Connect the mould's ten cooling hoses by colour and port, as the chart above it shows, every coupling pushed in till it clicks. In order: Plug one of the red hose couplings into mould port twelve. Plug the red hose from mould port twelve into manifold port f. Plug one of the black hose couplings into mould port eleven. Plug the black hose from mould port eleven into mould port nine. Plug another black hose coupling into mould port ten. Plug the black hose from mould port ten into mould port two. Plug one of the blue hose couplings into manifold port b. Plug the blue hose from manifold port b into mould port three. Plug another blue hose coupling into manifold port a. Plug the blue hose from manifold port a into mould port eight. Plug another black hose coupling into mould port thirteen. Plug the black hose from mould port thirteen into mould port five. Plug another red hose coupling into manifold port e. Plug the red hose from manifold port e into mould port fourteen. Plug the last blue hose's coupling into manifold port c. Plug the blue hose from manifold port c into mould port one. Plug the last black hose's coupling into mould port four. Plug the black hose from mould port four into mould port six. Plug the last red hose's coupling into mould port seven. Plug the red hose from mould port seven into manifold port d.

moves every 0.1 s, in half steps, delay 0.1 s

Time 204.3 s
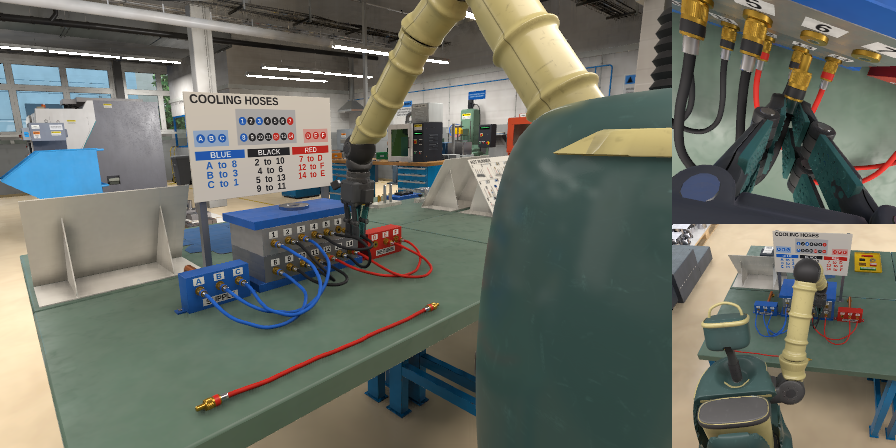C512 R514568527493599508576500565009e567431447

R497498504498500498500
R495498507
R493500509498500498500
R491500509
R491500509
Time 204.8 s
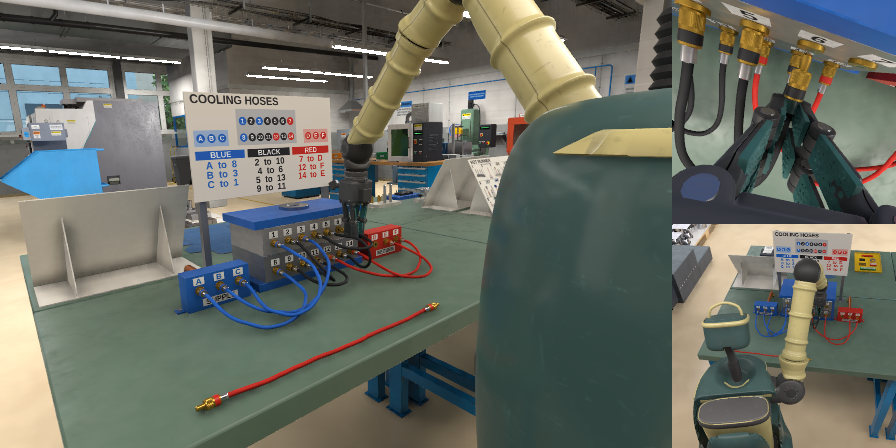C512 R513568528495600506576500565009e566432448

R489500509
R489498511
R488498514
R486498516
R482498520
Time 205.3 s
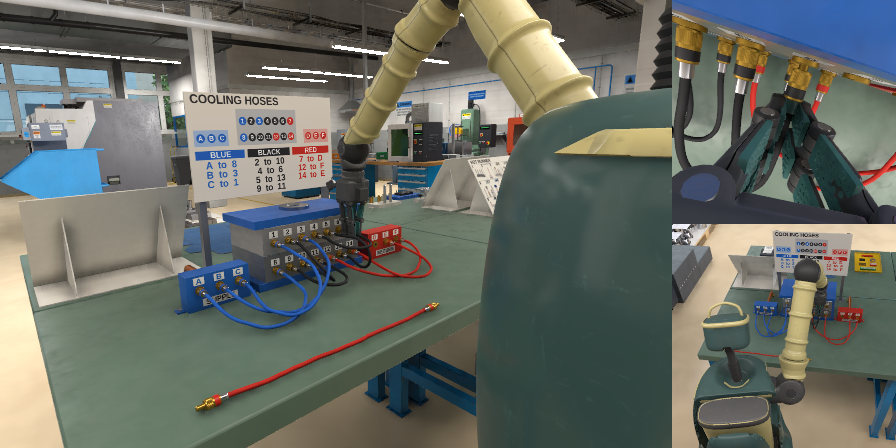C512 R511568531495600506576500565009e564434450

R484500518
R487498512
R495498505
R500498498
hold
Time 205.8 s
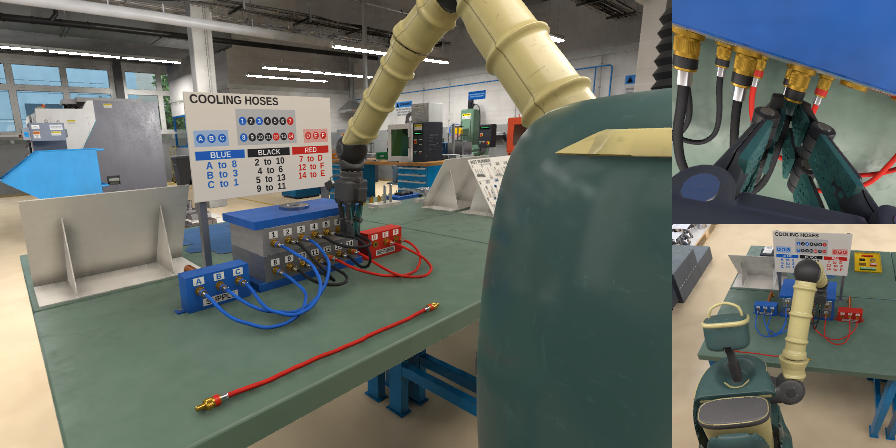C512 R510568532495600505576500565009e563435451

R500496496
hold
hold
R500498498500500500500
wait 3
R500498498500500500514
R500498498500500500513
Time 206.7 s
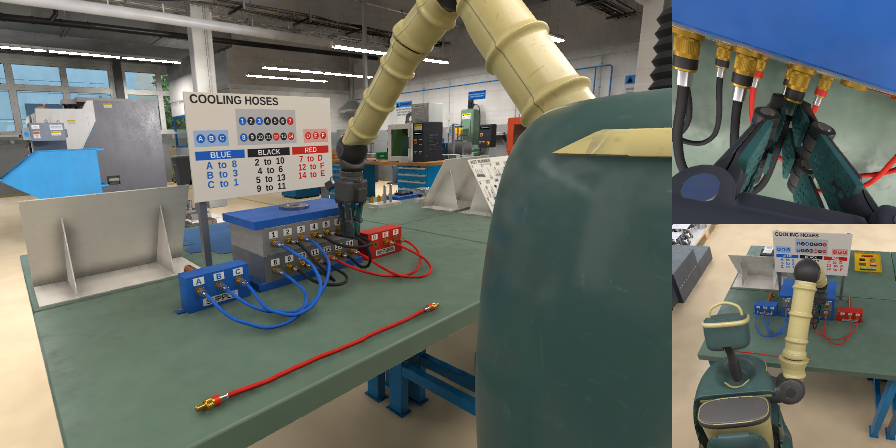C512 R510568532495600506576500565009e564434451

hold
hold
R502492498
R503468492
R501452478502496502500
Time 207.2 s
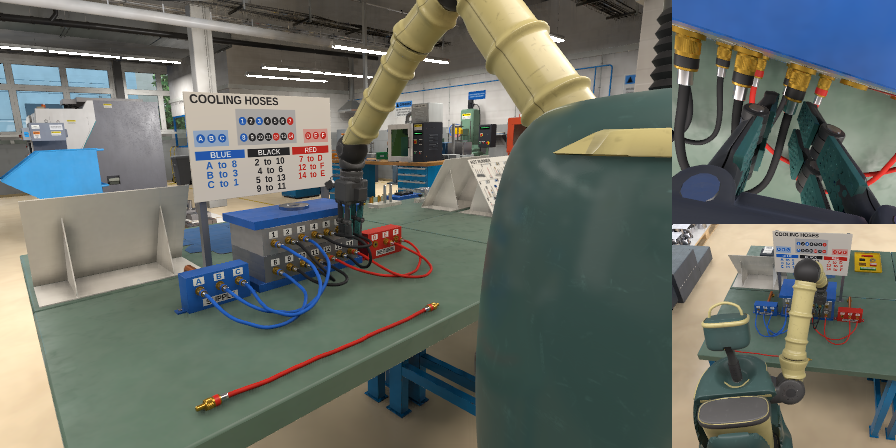C512 R510568531495600506576500565022e564434450

R495452456502488502500
R484468434500480500540
R471488415498474498540
R464502402498470498540
R461504396498466498526
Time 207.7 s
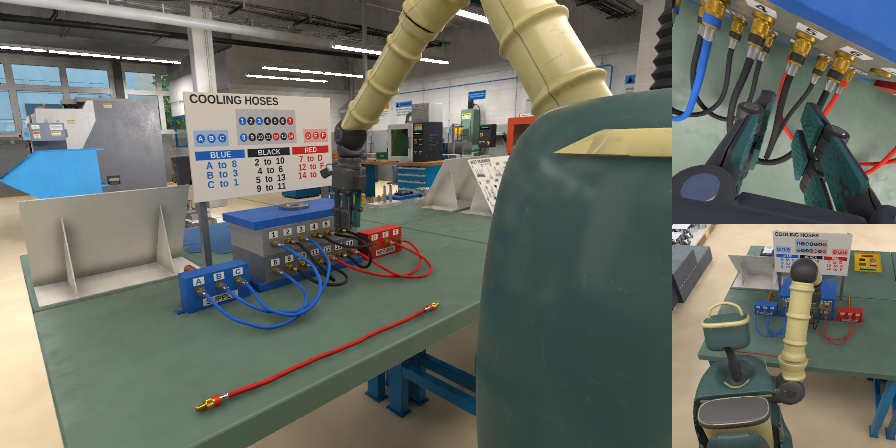C512 R507559518494600506567500574039e569427440

R461502394498466500500
R461504394498466500500
R461506396500466498500
R461504396500466498500
R461504394498466500500
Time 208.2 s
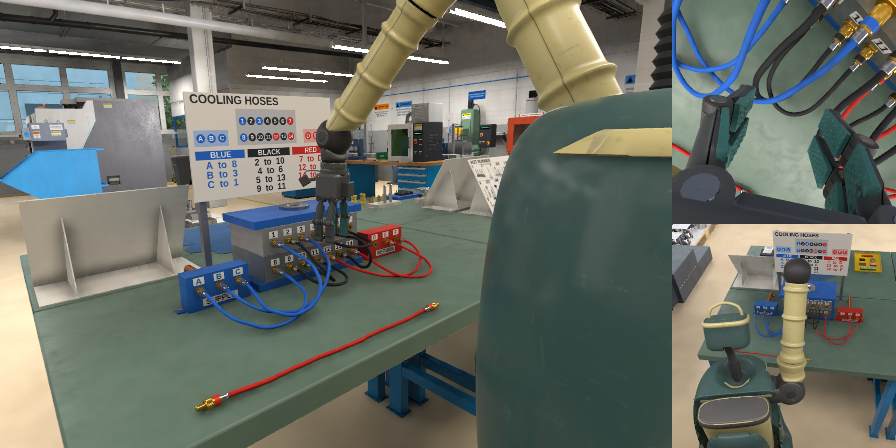C512 R496561487494600504538499593064e568422428

R463504396498466500500
R463504398498468500500
R461504396498468500500
R459506394498466500500
R461514396498466498500
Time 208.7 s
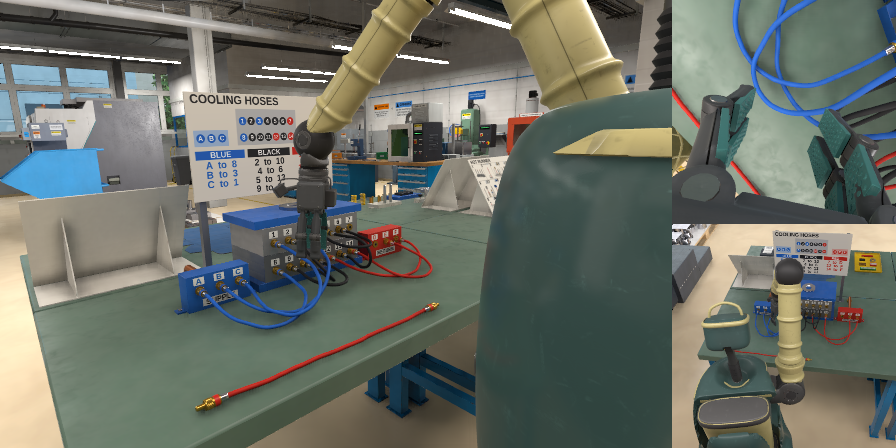C512 R487562462494600502511499599064e567420422

R461522400498466498500
R463530400498466500500
R464534402498468500500
R464536404498468500500
R462538402498466500500
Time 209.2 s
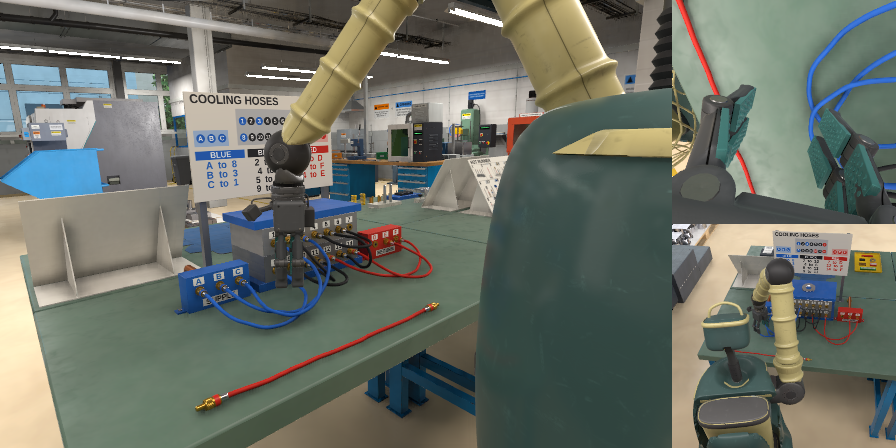C512 R477568435495600500480499598064e559421416

R462538402498466500500
R463536400500466500500
R463536400500466500500
R464536404498468500500
R465536410498470500500
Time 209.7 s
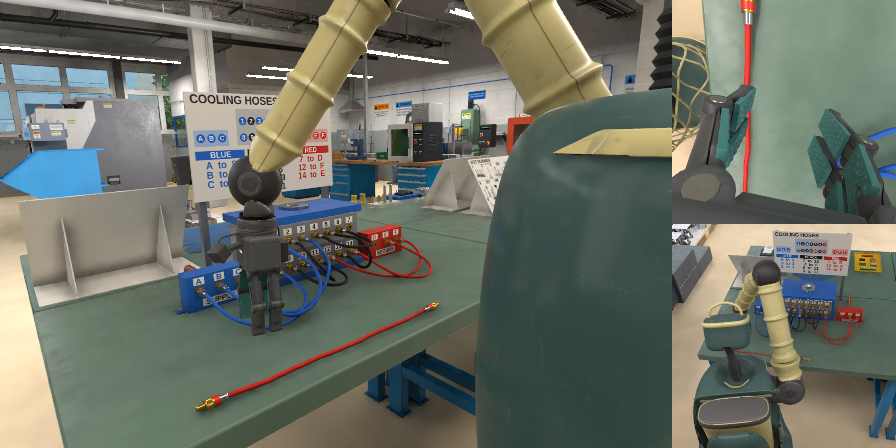C512 R467579406497600499447499585064e542428408

R470530421500472500500
R476522438500478500500
R485514458498486500500
R494508481
hold
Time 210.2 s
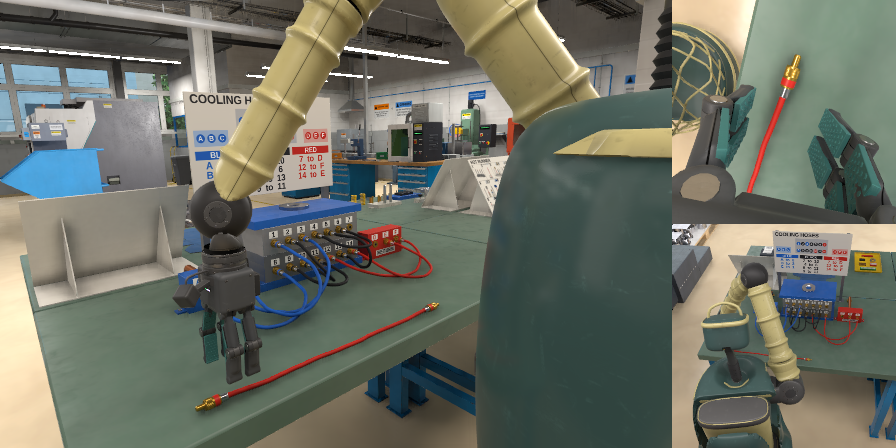C512 R461585389498600498432500573064e534432403

hold
R504516501500506502462
R511534505500510500500
R511544505500510500500
R504542501500506500500
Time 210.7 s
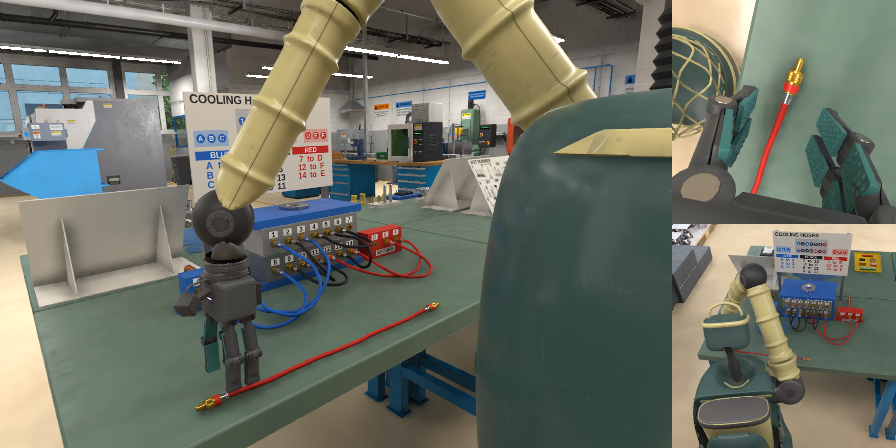C512 R462590389498600498435500576038e530434402

R502534500
R500522500
R502510500
hold
hold
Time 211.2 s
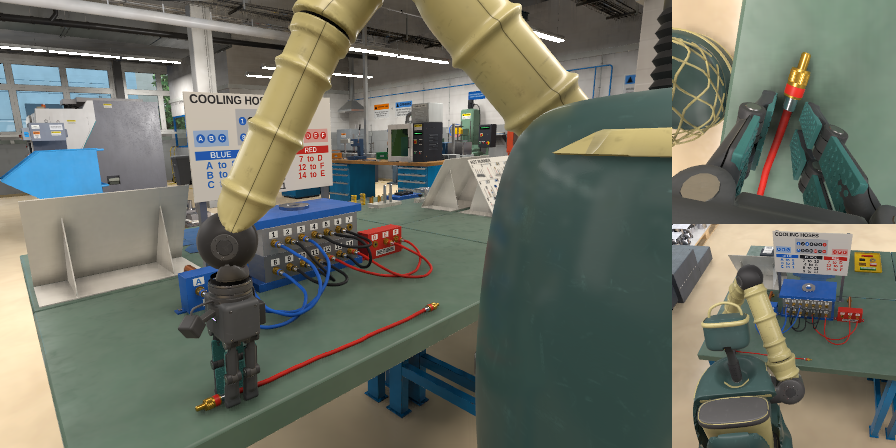C512 R462596390497600498436500577026e527437401

R500504500500500500490
R502504500500500500490
R502504500500500500490
R498504502500500500484
hold
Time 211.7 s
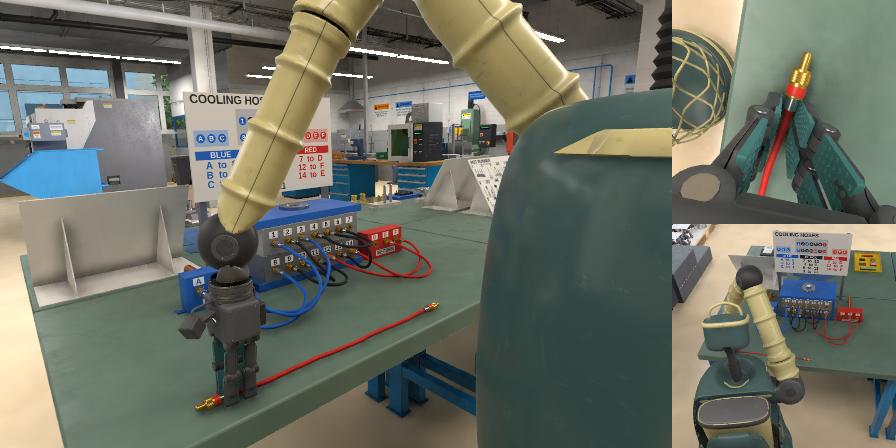C512 R463596389498600498437500577016e527437401

R500502500
hold
hold
R503480510498504502500e518486500
R509458521498508502500e537474507
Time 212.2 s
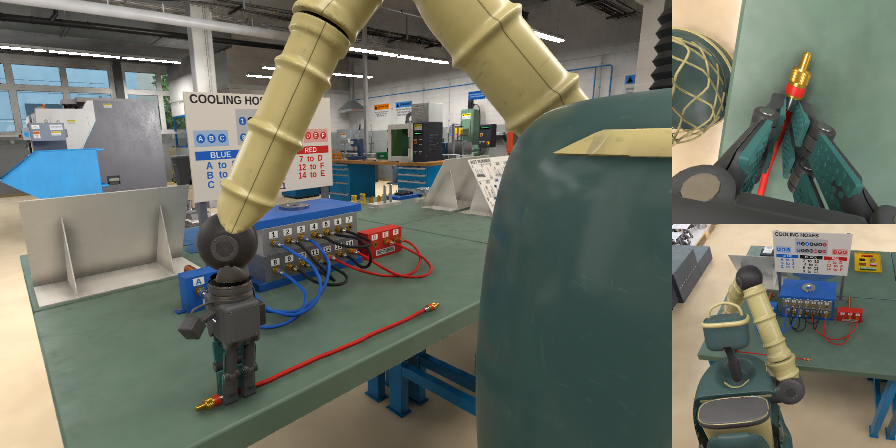C512 R463596390498600498437500577009e527437401

R522440544500516500500e555464519
R532440565500524498500e563462524
R536446580500528500500e566466528
R541454590500530500500
R542456594502530498500
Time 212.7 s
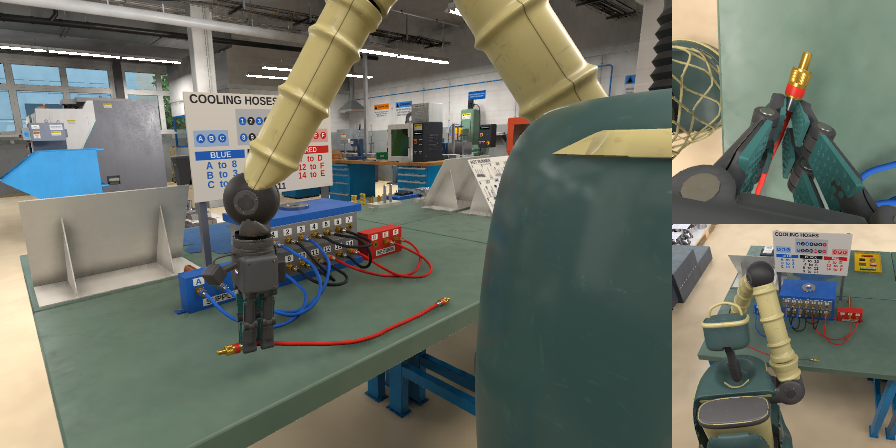C512 R470582405496600498453500588009e541428406

R544456593502530498500
R542456594502532498500
R544458593502532500500
R544458595502530500500
R544460593500530498500
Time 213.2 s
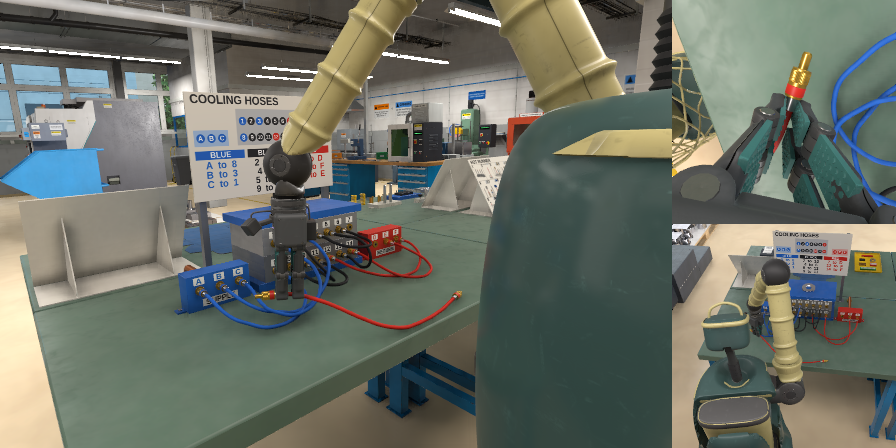C512 R482569433496600499483500598009e561420415

R542462596500530498500
R544468597502530498500
R545476599502530500500
R545482601502532500500
R545490603502532498500
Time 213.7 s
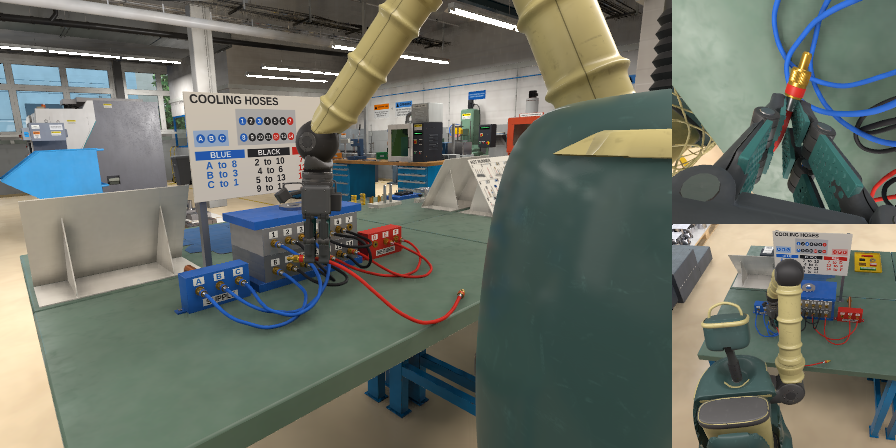C512 R493562456496600499508501600009e570419420

R547494601502530498500
R547496601502530498500
R547494601502530500500
R545496601502530500500
R545496603502532498500e495508523
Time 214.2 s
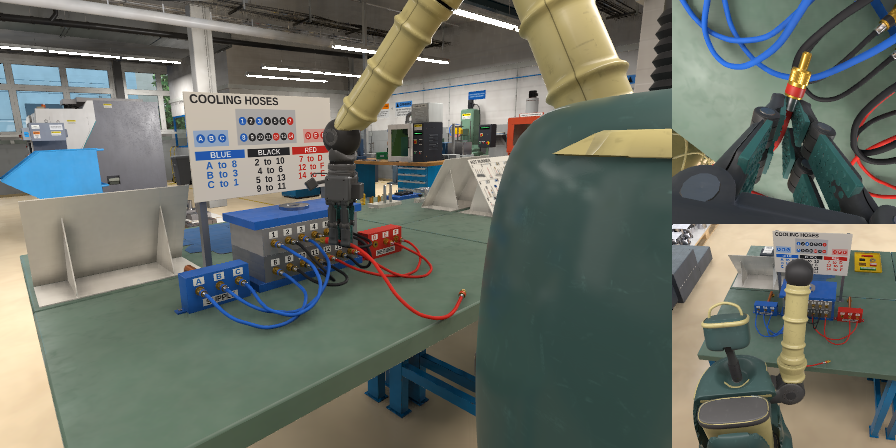C512 R507560486496600500538501592009e576420430

R545494603502532498500
R545494601502530498500
R547496601502530500500
R547496603502530500500
R545496601502530500500
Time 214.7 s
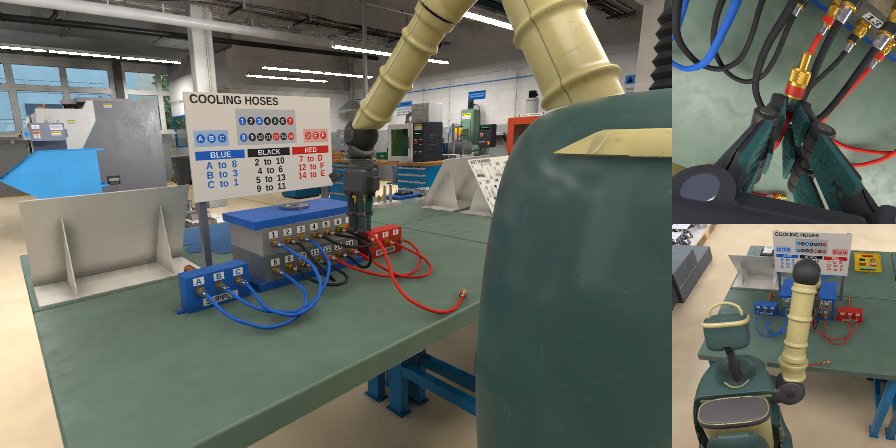C512 R518559511497600501561501579009e576423438

R540500594502528498500
R522518578502522498500
R502534562502516500500
R489538540502508500500
R487530522
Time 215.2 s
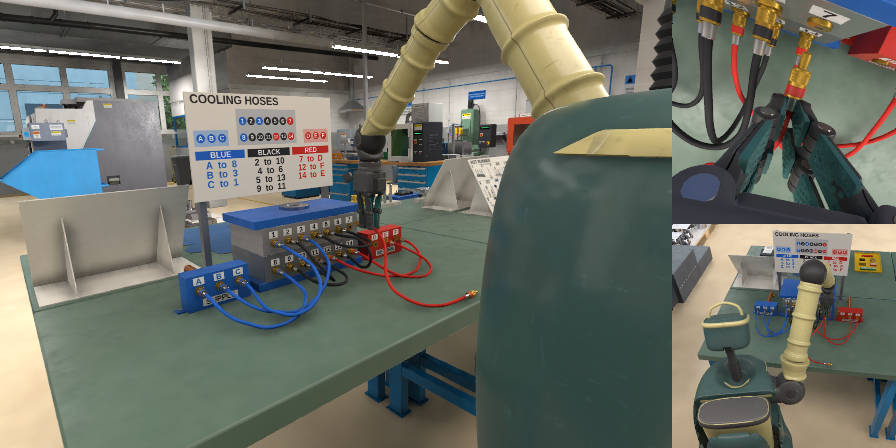C512 R524564532498600501576501565009e573430450

R491516507
hold
R500498498502500500500
hold
hold
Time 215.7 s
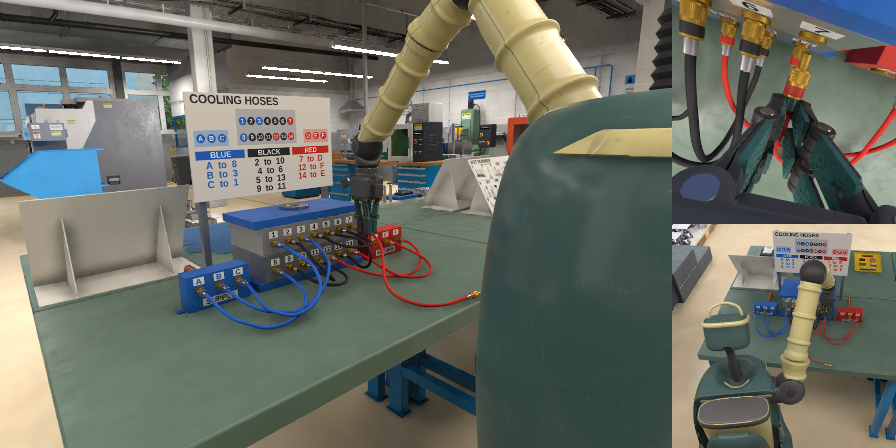C512 R522567534498600503576500565009e570433453

R496500502
R495500507498500498500
R493500509
R491498509
R491498509
